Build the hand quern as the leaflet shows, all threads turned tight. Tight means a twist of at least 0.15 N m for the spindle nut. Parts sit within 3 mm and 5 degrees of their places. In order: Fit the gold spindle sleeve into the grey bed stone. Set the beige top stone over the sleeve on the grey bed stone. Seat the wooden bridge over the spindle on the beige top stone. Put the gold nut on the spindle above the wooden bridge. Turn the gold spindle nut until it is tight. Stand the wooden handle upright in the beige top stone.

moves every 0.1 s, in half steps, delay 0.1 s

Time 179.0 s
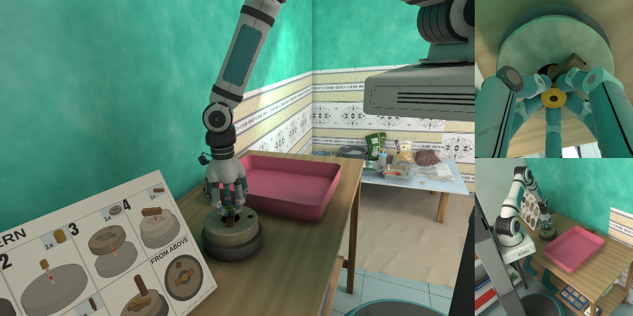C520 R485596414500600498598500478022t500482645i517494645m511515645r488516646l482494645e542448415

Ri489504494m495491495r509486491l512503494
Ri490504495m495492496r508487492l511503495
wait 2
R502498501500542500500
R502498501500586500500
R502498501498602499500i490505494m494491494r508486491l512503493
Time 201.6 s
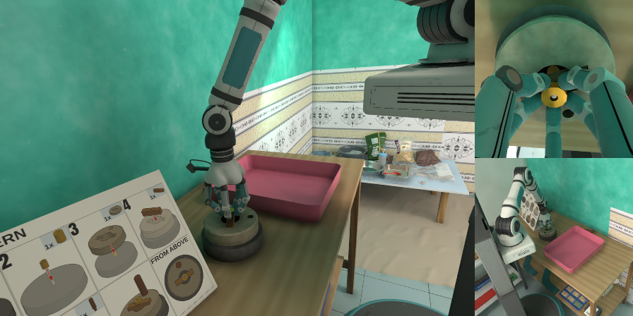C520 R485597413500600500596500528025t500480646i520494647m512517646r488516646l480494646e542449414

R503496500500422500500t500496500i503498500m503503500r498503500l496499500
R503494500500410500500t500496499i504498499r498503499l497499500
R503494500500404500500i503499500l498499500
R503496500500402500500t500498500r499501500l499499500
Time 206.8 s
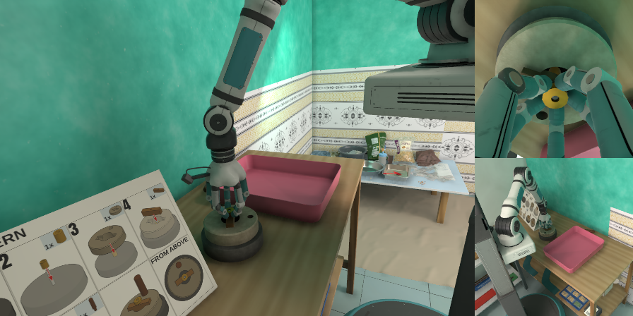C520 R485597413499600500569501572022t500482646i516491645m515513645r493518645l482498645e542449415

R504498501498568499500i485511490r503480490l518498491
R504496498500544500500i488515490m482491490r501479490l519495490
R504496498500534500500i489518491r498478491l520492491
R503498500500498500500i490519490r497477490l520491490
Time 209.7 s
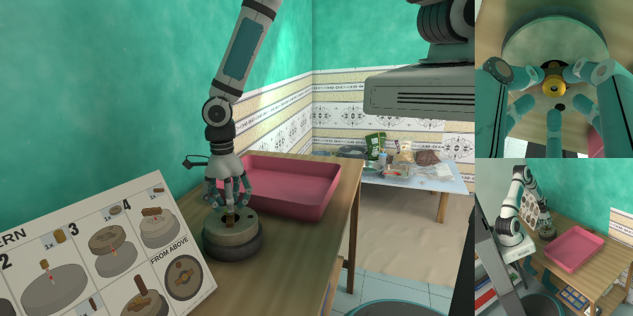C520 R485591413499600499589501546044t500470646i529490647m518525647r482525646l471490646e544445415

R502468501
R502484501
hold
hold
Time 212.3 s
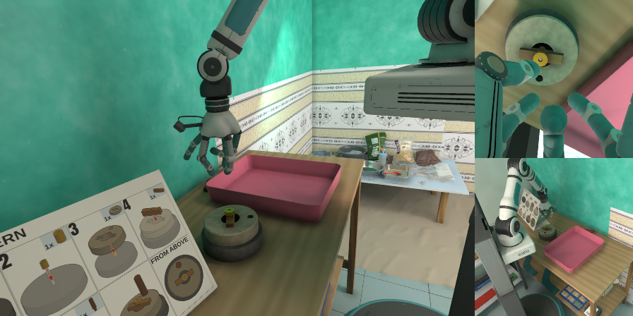C520 R484564421497600503559500580039t500463646i611464630m515520647r512483593l476492646e557428418

R495464535510416497500
R493468537511414495500
R490468542512414494500t500505497
R489468546511416491500t500505497
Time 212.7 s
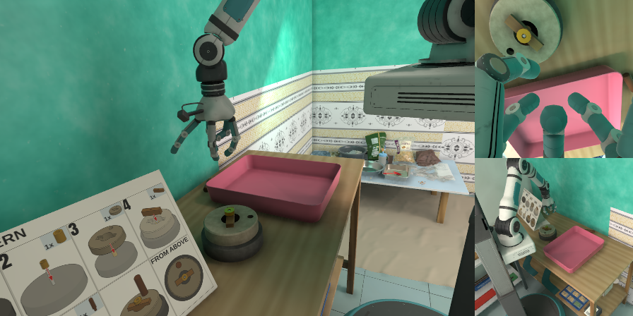C520 R481557429496600508498492600039t500463646i611464629m515520647r512483593l476492646e560425420

R489470551511416488500t500505497
R489472554512416484500t500504497
R488474555512416484500
R488476555510418483500
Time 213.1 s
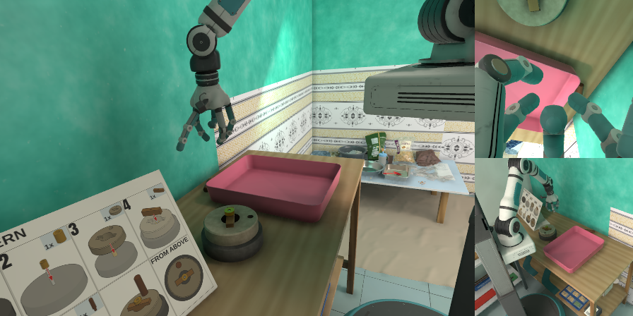C520 R478551441499599515438488578035t500470642i612464629m515520647r512483593l476492646e559426423

R490478556509418480500
R488480558509418477500t500500499
R487482557507418476500
R487484557507418476500
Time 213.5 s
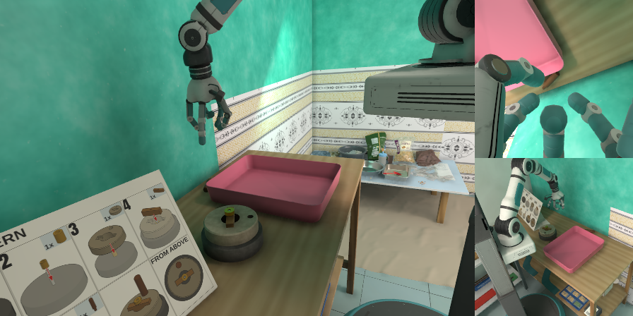C520 R475546454504598522403498526034t500471641i612464629m515520647r512483593l476492646e557429427

R487486557507418473500
R486486558506420470500
R486488561505420469500
R486490561503420468500
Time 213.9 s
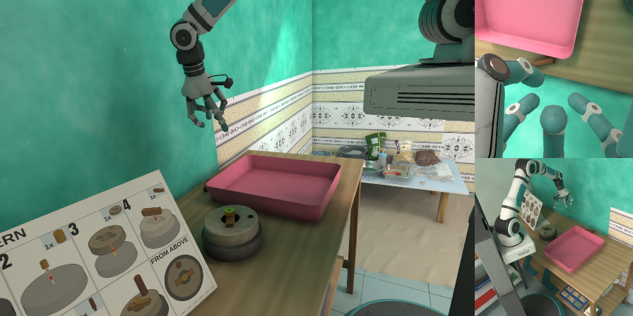C520 R472544465508596529405516473034t500471641i612464629m515520647r512483593l476492646e554433429

R487492560503422465500
R487492560502422462500
R488494555501422461500
R489496551499424460500
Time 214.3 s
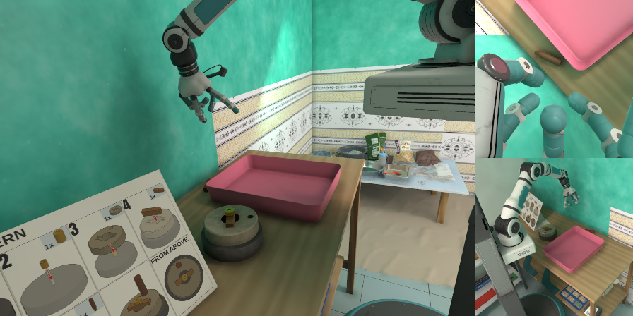C520 R468542479514592536444538426034t500471641i612464629m515520647r512483593l476492646e549440434

R489498551499426460500
R489498551497428459500
R488502555496434460500
R488506558497442463500
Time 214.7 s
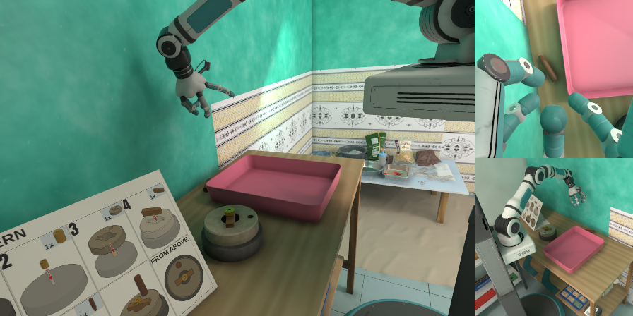C520 R465542492520587545513543411034t500471641i612464629m515520647r512483593l476492646e544452438

R491510550498460474500
R492512539499478487500
R497514525501490496500
R500516514
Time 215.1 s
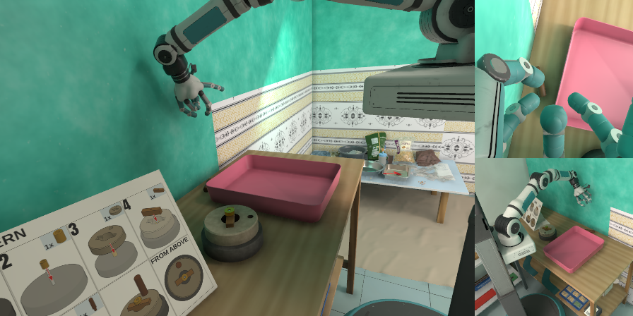C520 R462545502522584549542537417034t500471641i612464629m515520647r512483593l476492646e541461442

R503510507
R503502502
hold
hold
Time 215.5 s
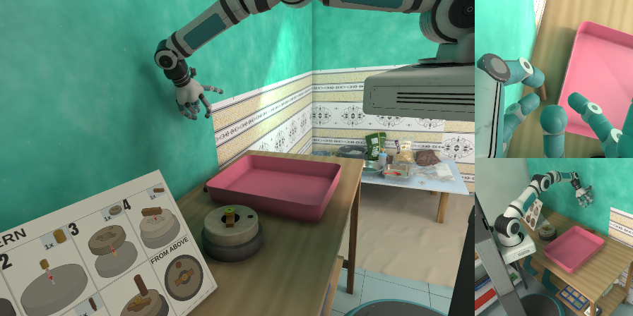C520 R462547504522584549542537417034t500471641i612464629m515520647r512483593l476492646e541462442

R503500500
R503508500e497518500
R503520500e497530500
R506532499e497540500
R504540501e497548500
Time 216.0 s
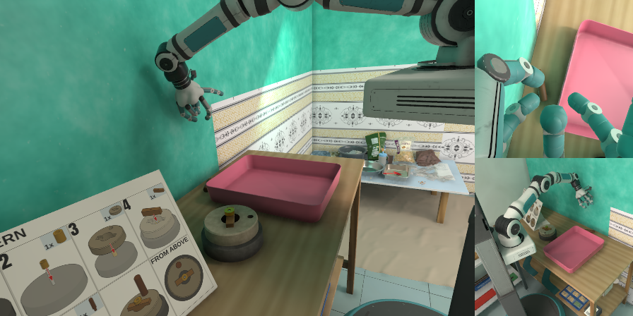C520 R462551504522584549542537417034t500471641i612464629m515520647r512483593l476492646e541467442

R503548500e497554500
R503548500e497552500
R503542500e497548500
R504536501e497544500
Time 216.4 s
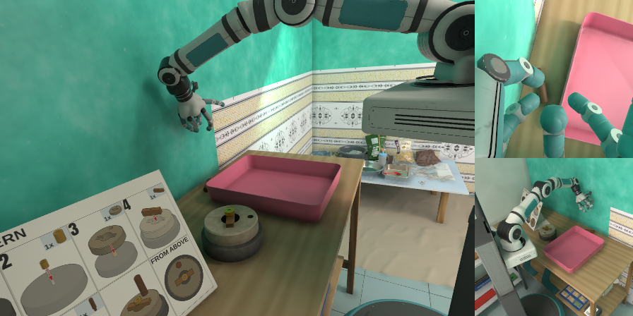C520 R462562504522584549542537417034t500471641i612464629m515520647r512483593l476492646e540477442

R504534501e499544502
R503536500e500546500
R503538500e497548500
R504538498e497546500
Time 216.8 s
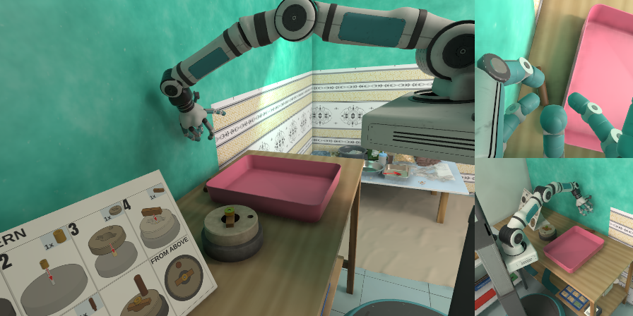C520 R462570504522584549542537417034t500471641i612464629m515520647r512483593l476492646e540486442

R503538500e497546500
R503534500e497544500
R504534501e499542502
R504534501e500542500
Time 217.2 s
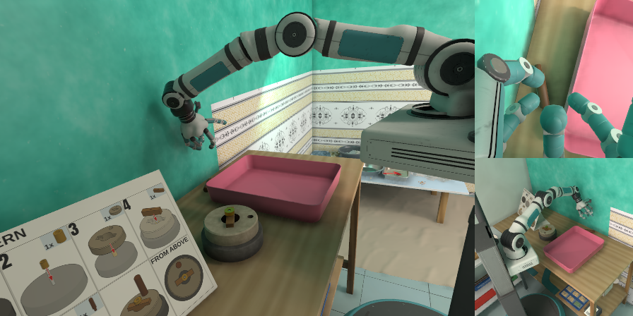C520 R462579504522584549542537417034t500471641i612464629m515520647r512483593l476492646e540494442

R503534500e499544502
R503534500e497544500
R503534500e497542500
R504532501e499540502
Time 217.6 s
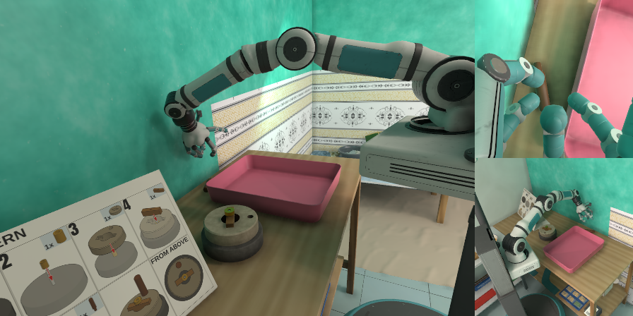C520 R462587504522584549542537417034t500471641i612464629m515520647r512483593l476492646e540502442

R504524501e500538500
R503514500e500528500
Re498516499
hold
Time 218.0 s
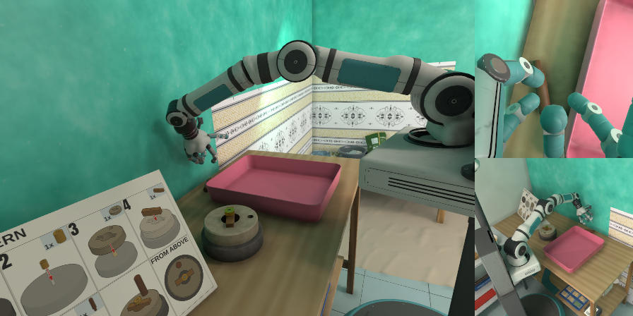C520 R462592504522584549542537417034t500471641i612464629m515520647r512483593l476492646e541507442

hold
hold
R503506500
R500516500
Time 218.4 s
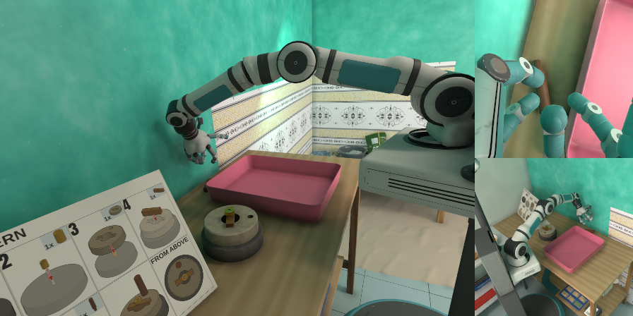C520 R462592504522584549542537417034t500471641i612464629m515520647r512483593l476492646e540508442

R498528503503496502500
R496536502508494503500
R497538500508492503500
R497538500507492505500
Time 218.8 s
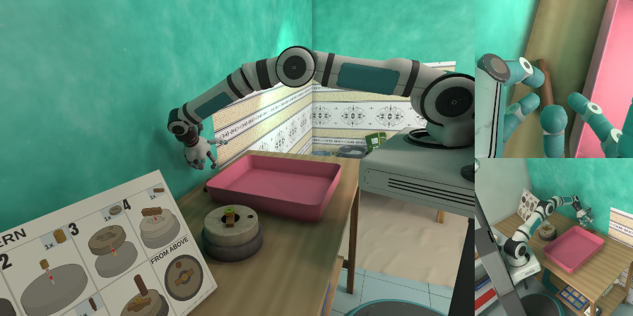C520 R460600504519583553545541421034t500471641i612464629m515520647r512483593l476492646e539511442

R499534502505496503500
R499526502
R506514499
R511504495
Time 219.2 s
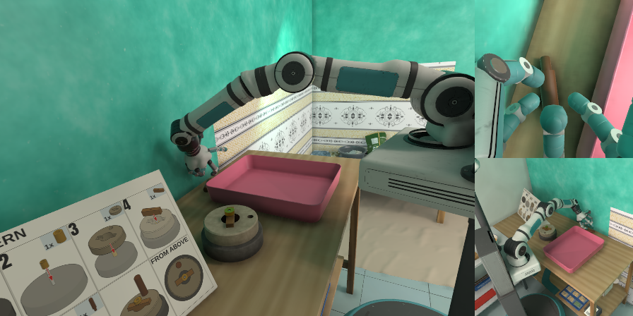C520 R460606504517582555546543422034t500471641i612464629m515520647r512483593l476492646e539513442

R512496494
R512498494
R513498495m500501500
R513498495m500502500
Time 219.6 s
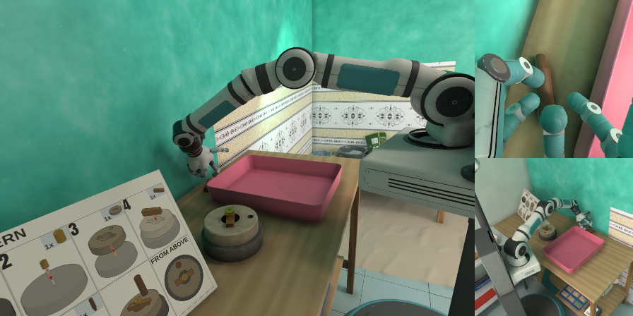C520 R462606503517582555546543422033t500471641i612464629m514519647r512483593l476492646e539510441

R513498495m500504500
R511498495m501504500
R508500496m502505501
R507500497
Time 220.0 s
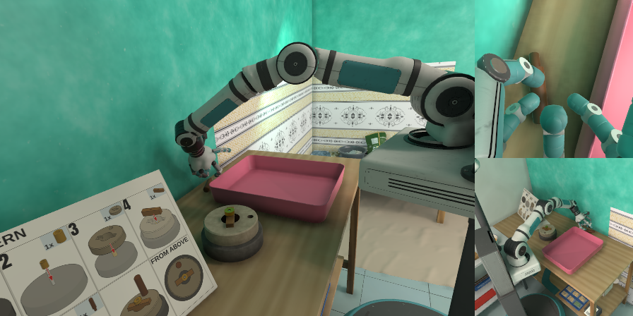C520 R464606502517582555546543422034t500471641i612464629m514520646r512483593l476492646e540508441

Rm502504502
Rm502502502
Rm500500502
Rm499497501
Rm497495499
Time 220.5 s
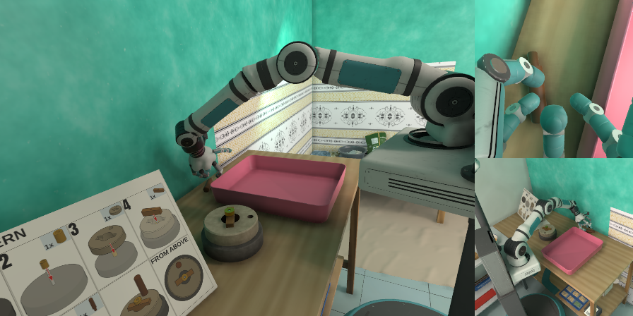C520 R464607502517582555546543422036t500471641i612464629m516522648r512483593l476492646e540507441

R498496503m498497498
R492498504
R487502508502498501500m500501499
R483506510m501501500
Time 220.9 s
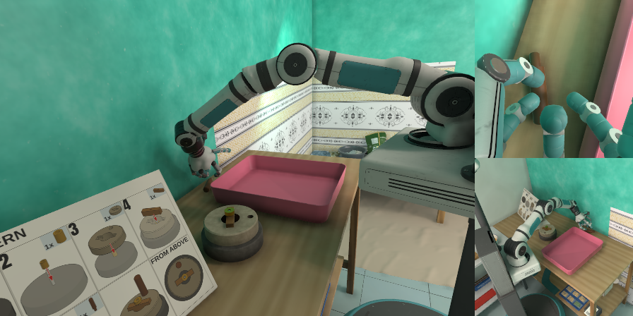C520 R463607503517582555546543422033t500471641i612464629m514518647r512483593l476492646e539510441

R486510510
R490516507
R497518505
R499516502
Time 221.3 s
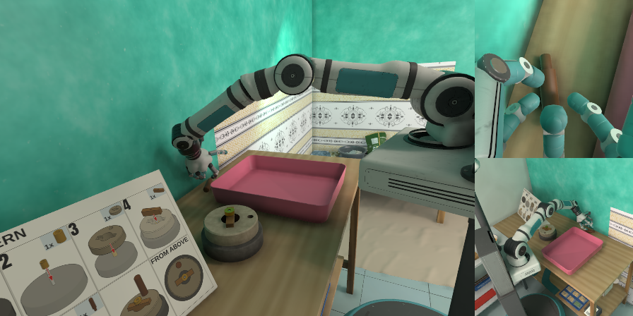C520 R459610505516581556546544423034t500471641i612464629m514519647r512483593l476492646e538517442

R500514500
R503514500
R503516500
R503516500
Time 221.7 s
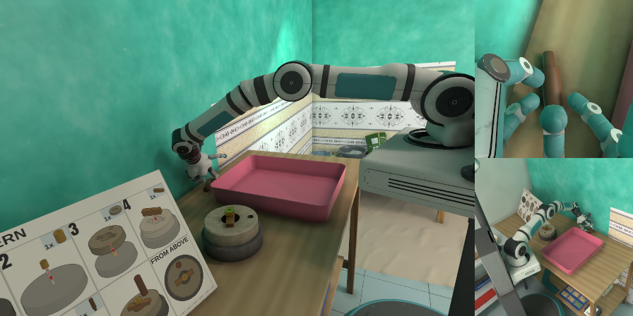C520 R459614505516581556546544423034t500471641i612464629m514519647r512483593l476492646e537520442

R503514500
R503512500
R503510500
R502506501
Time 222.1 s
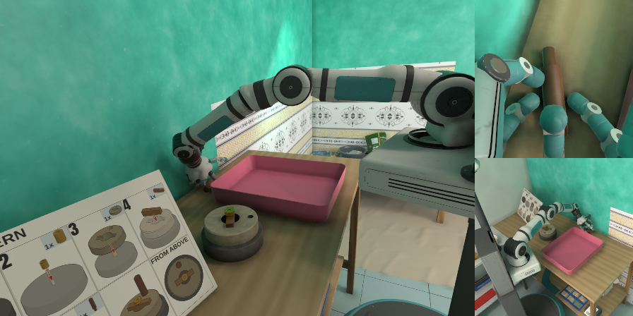C520 R459618505516581556546544423034t500471641i612464629m514519647r512483593l476492646e537522442

hold
R504498501
hold
hold
